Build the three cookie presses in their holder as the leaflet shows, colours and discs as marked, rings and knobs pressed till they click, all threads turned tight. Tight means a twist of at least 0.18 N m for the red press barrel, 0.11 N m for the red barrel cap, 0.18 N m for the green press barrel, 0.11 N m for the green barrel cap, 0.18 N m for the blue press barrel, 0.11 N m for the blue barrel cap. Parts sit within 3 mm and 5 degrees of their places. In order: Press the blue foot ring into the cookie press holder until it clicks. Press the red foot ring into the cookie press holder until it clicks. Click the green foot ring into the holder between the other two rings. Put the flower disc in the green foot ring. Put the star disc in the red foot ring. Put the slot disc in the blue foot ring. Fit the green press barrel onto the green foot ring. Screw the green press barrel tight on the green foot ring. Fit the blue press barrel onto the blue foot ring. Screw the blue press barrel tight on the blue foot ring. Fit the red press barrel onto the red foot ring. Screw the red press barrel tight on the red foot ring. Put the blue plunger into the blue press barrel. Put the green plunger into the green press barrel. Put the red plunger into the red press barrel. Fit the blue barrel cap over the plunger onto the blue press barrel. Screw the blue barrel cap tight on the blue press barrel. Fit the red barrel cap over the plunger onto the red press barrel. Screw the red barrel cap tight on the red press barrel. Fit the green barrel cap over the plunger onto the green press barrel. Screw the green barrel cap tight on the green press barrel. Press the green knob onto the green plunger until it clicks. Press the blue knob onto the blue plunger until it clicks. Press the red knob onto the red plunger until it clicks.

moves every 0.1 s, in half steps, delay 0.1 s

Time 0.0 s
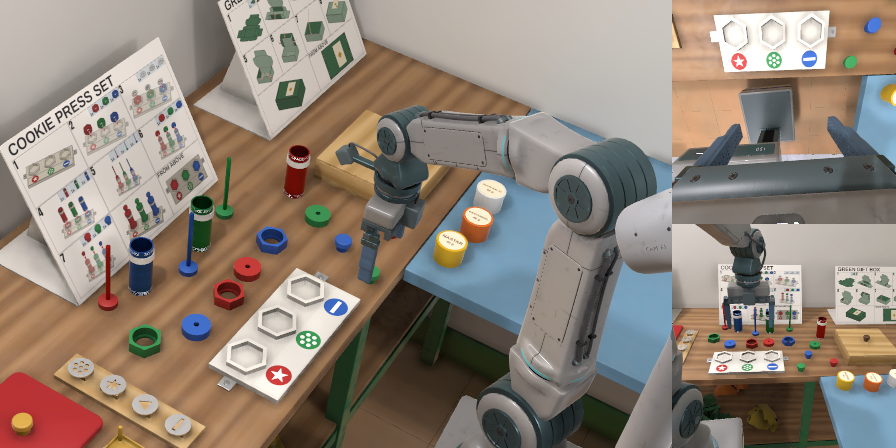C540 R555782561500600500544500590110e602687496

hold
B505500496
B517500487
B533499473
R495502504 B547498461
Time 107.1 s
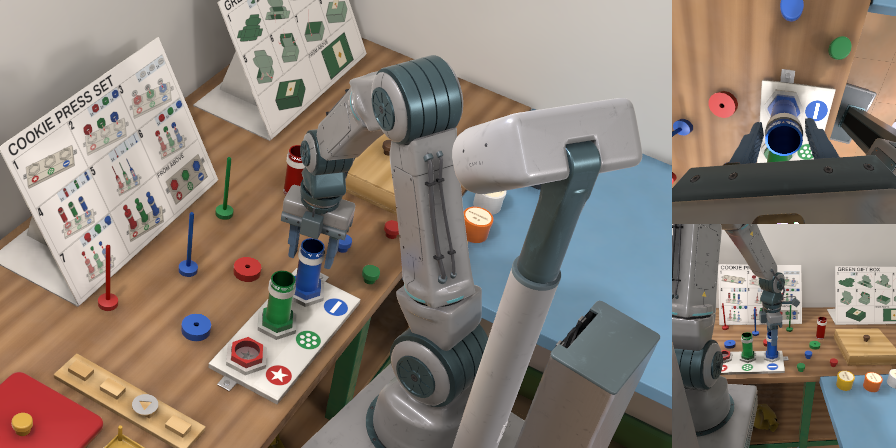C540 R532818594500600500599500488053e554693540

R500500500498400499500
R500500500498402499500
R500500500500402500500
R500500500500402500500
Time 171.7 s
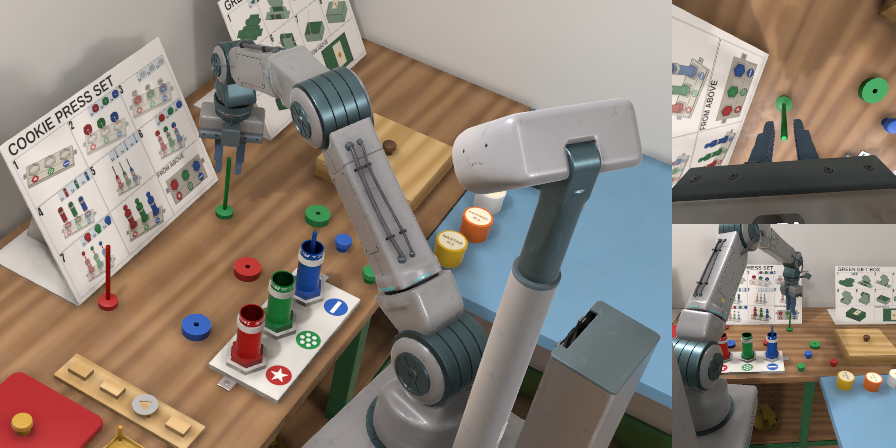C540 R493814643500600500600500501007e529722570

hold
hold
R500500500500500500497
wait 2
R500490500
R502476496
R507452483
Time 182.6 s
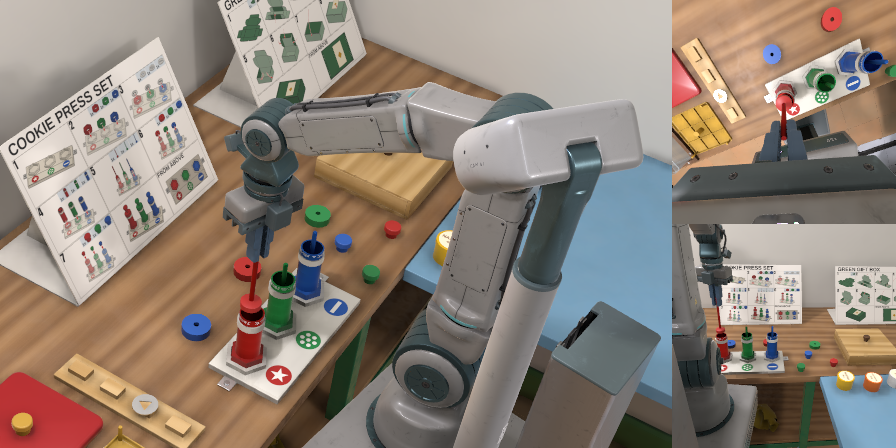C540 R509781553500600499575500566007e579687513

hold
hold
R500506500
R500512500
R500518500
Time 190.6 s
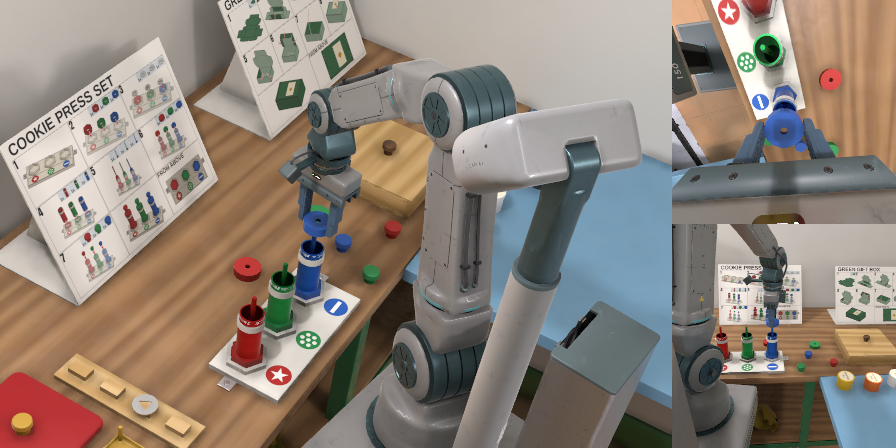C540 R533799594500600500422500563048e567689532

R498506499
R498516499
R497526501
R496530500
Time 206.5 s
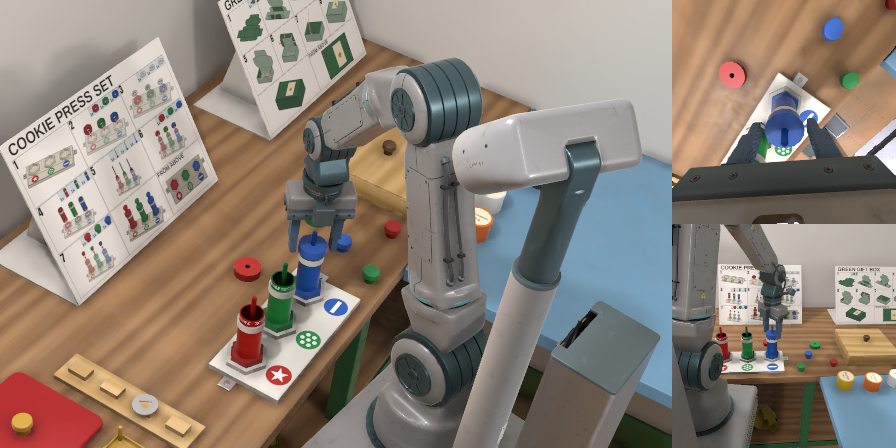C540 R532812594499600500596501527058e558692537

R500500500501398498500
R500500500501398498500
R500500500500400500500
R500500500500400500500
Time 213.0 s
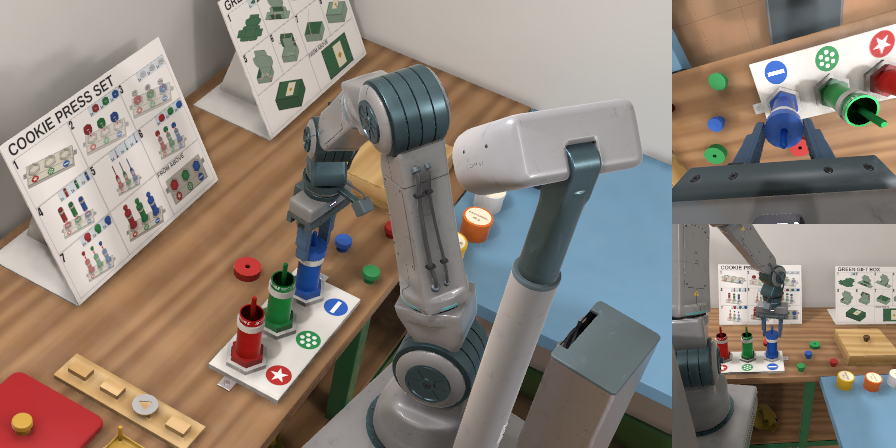C540 R532813594500600499438499422047e548693533

hold
R502500501
hold
R502498501
hold
R500500500500500500500
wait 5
R502500501501502498513
hold
hold
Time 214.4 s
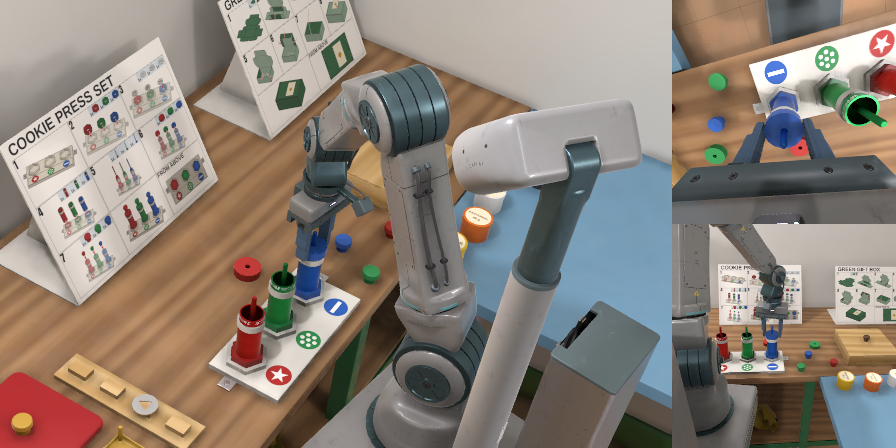C540 R532813594500600499438500422052e548693533

hold
hold
R500490500
R497478501500498500500
R488458503500482500500
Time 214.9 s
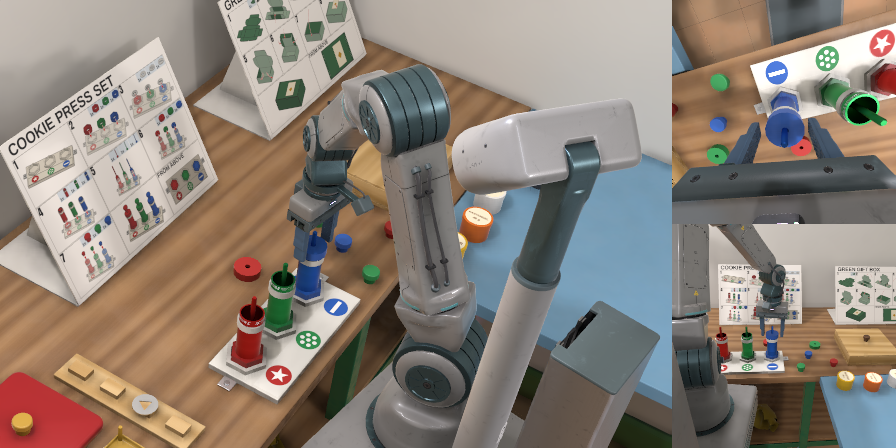C540 R532811595501600500437500422060e548693532

R475446509500462500504
R456454516500434500500
R445474522500412500504
R441496523500398500500
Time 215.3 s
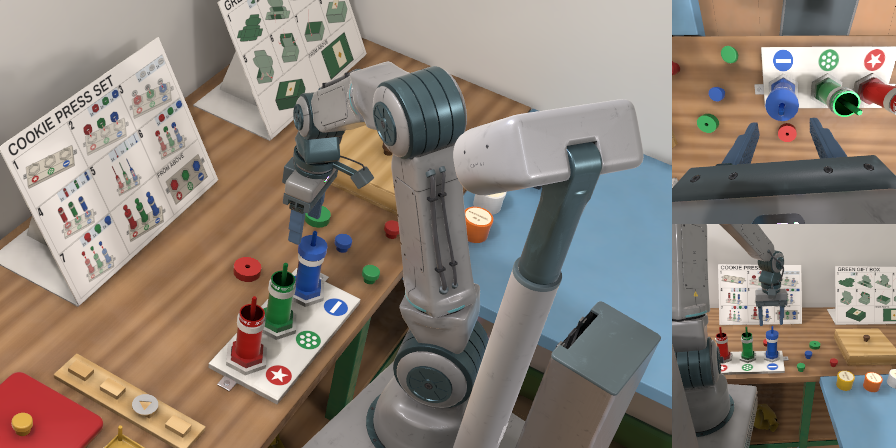C540 R526802597500600500467500406068e552692530

R444508520500394500503
R451520518500394500500
R455528518500394500500
R461536516500394500500
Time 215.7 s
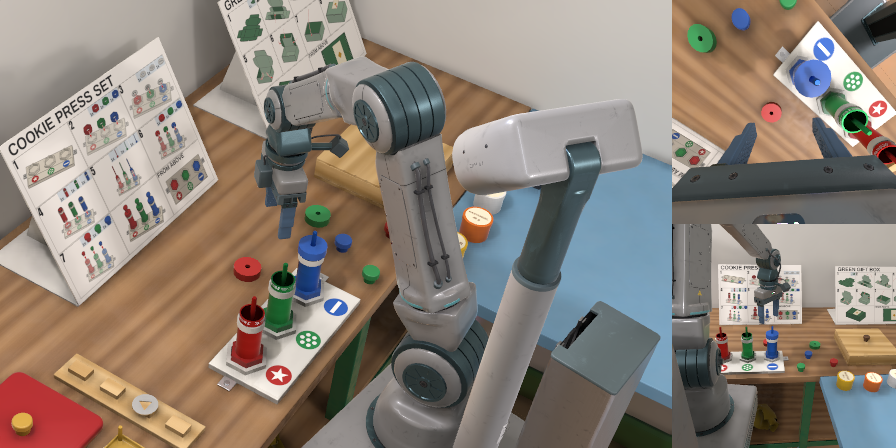C540 R514805601500600500548500412071e545695537

R466538514500394500503
R470546514500394500500
R475552513500394500500
R481562514500398500500
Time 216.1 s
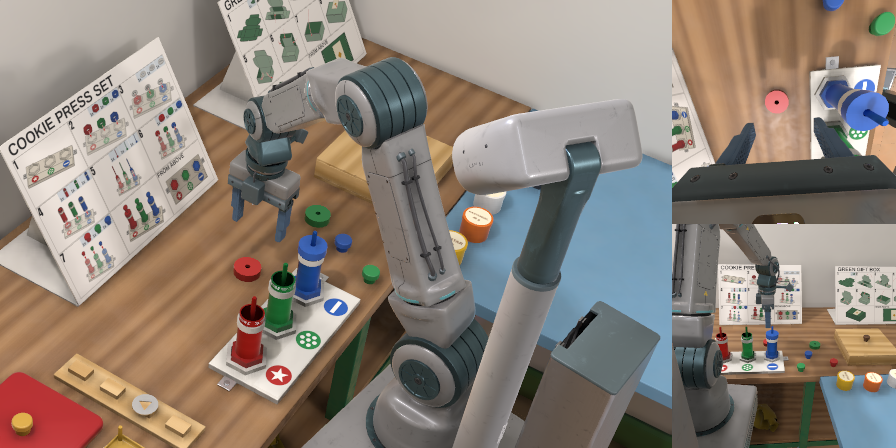C540 R508813604500600500592500460074e542698543

R486566512500404500500
R494562508500430500500
R500550506499462502500
R503530503
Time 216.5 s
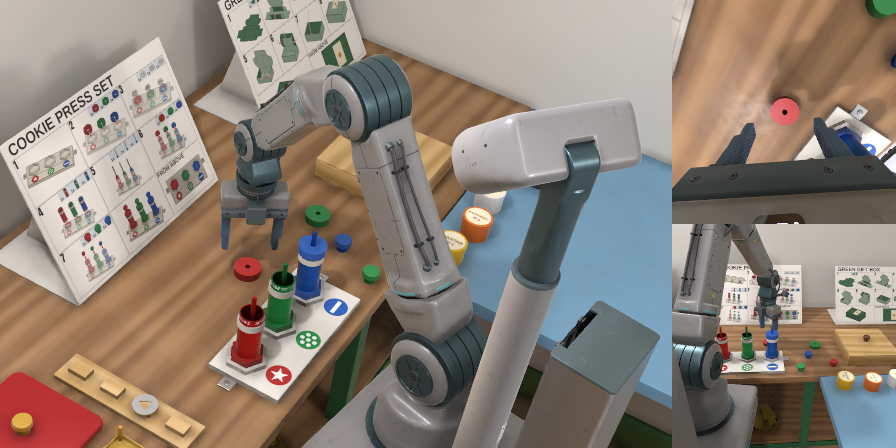C540 R506827606500600500598500518074e538705554

R502512501500496500500
hold
hold
R500506500502492501500
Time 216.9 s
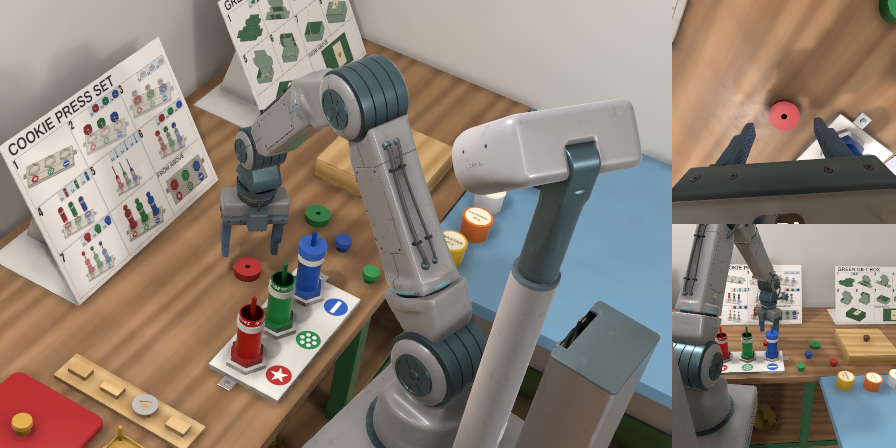C540 R506828606500600500598500520074e538706555

R500516500500480500500
R500528500500464500500
R500534500500456500494
R501536498500462500500
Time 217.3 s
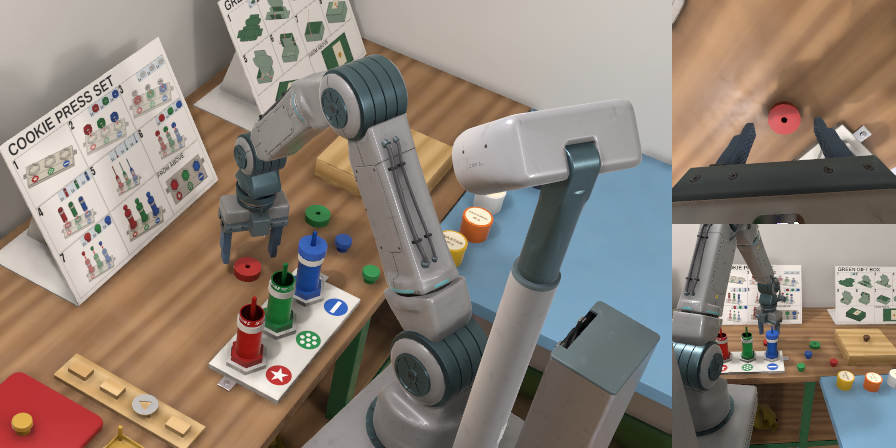C540 R506833606499600500591501541073e538708558

R501534498500474500492
R501528498500486500500
R500520500500494500479
R500510500
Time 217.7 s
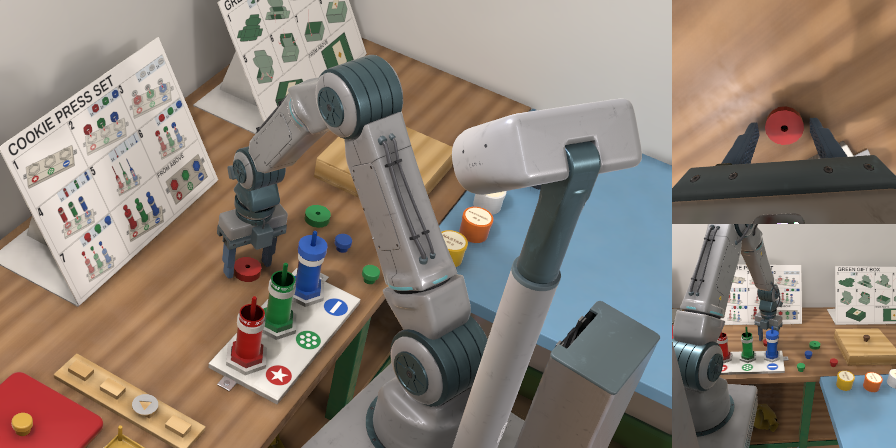C540 R506839606499600500585501552050e537710561

hold
hold
R502496501500502500494
R501484498500498500500
R497458488500484500500
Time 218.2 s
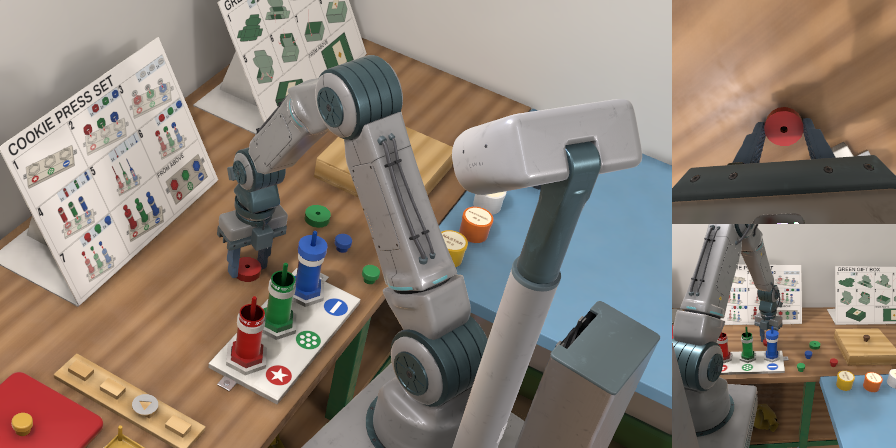C540 R506838606499600500585501552048e537710562

R494434474500464500500
R492420458500438500500
R494416448500420500500
R496422442499410497500
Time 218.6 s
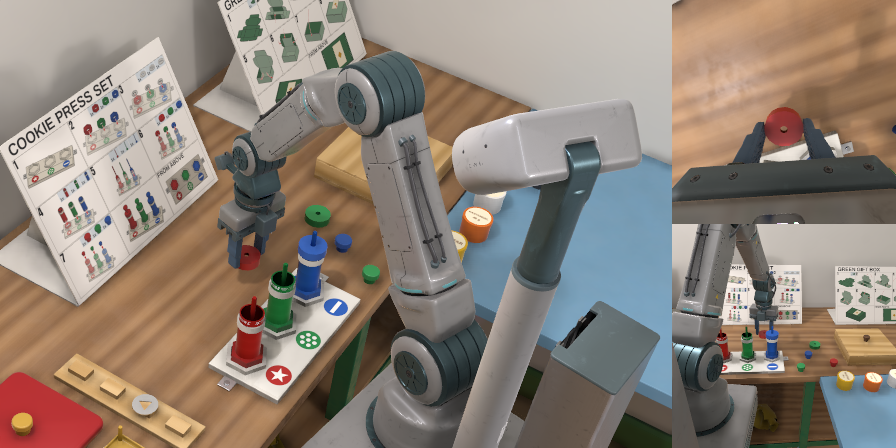C540 R505825600499600500565501576048e542703555

R499430441499408497500
R501438440498408499500
R504442439500408500500
R506446435500406500500
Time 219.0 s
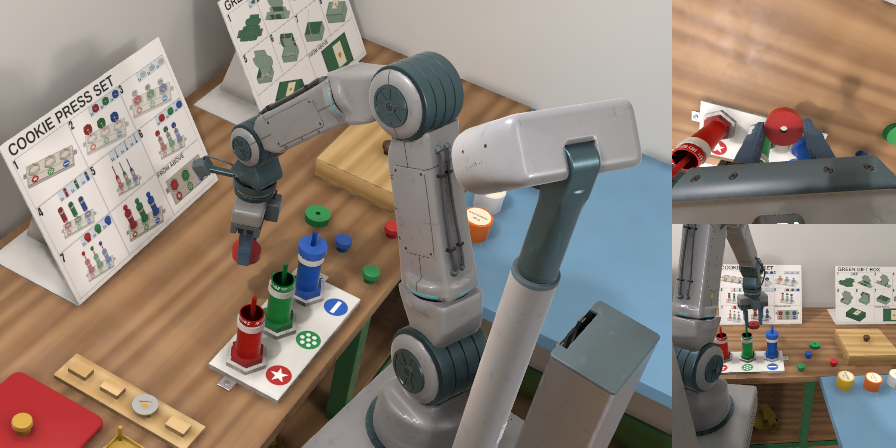C540 R505809586500600500497500600048e555694541

R505450431498406499500
R506452424498408499500
R509454417498408499500
R513464403500414500500
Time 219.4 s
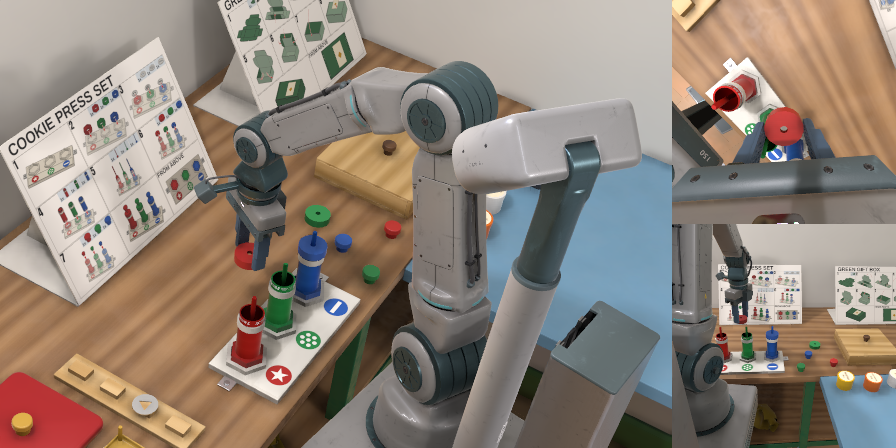C540 R507799571500600500436500577048e563689528

R512476399500424500500
R510492415498452499500
R506504444498480499500
R502508475
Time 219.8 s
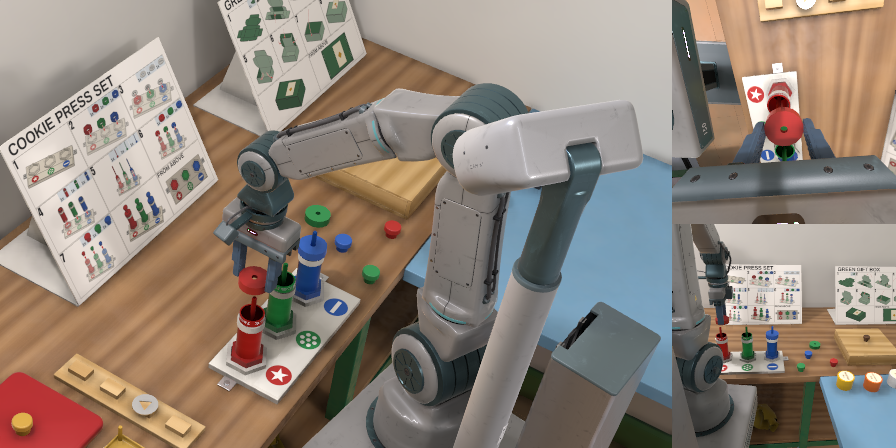C540 R509797554500600500413501549048e569688517

hold
hold
hold
R502508501
R502518501
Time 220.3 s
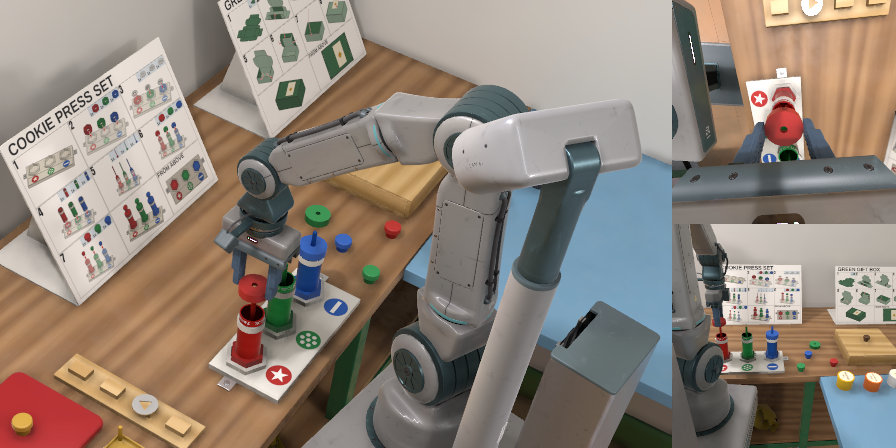C540 R509798553500600499413501549048e570687516

R502528501
R499532502
R500534500
R500530500
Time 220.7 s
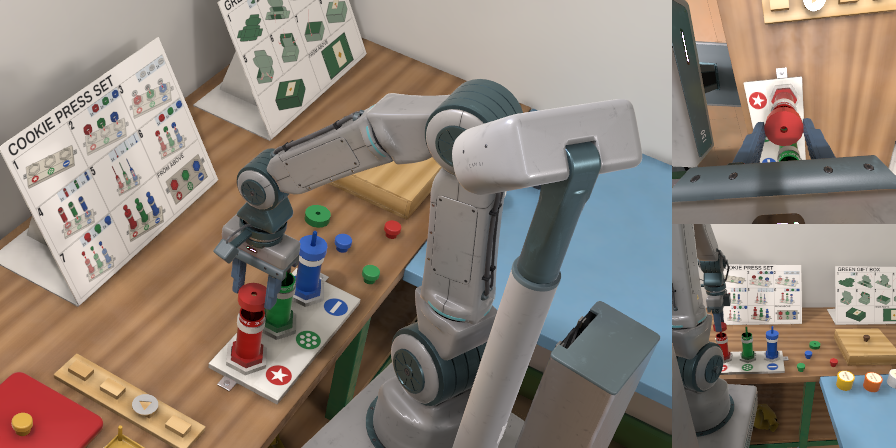C540 R509804553500600499413501549048e567688520

R500528500
R500526500
R502520501
R500512500
